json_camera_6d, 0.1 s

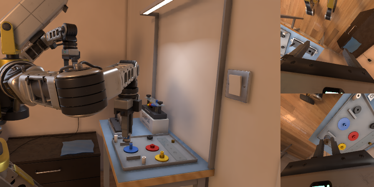R -44 129 698, -3 98 19, 33 -17 93, 22. L -344 -96 1020, -3 98 18, -59 -17 79, 110. Base. Camera 1168, 3 -98 -18
{"right": {"position": [-0.044, 0.129, 0.698], "rotation": [-0.943, -0.088, 0.321, 0.331, -0.167, 0.929], "gripper": 0.022}, "left": {"position": [-0.344, -0.096, 1.020], "rotation": [-0.803, 0.084, -0.590, -0.595, -0.166, 0.786], "gripper": 0.110}, "base": [0.000, 0.000, 0.000]}

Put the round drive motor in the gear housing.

{"right": {"position": [-0.052, 0.099, 0.734], "rotation": [-0.937, -0.089, 0.337, 0.348, -0.157, 0.924], "gripper": 0.000}, "left": {"position": [-0.343, -0.096, 1.020], "rotation": [-0.803, 0.084, -0.590, -0.595, -0.166, 0.787], "gripper": 0.110}, "base": [0.000, 0.000, 0.000]}
